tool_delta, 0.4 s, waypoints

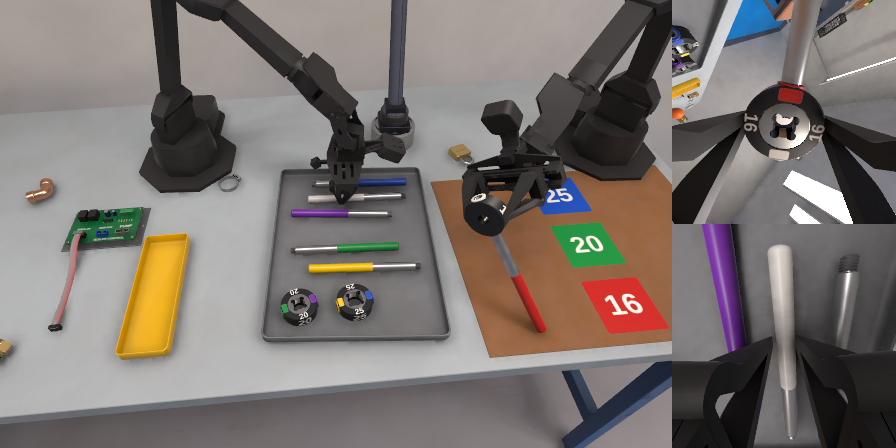R 1 628 634, -1 100 -2, -3 2 100, 21. L 207 464 431, -60 1 -80, 66 -54 -51, 59. Camera 647, -2 75 67, 100 2 0

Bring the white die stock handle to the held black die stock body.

R500500498500500500485 L500500500500500500490
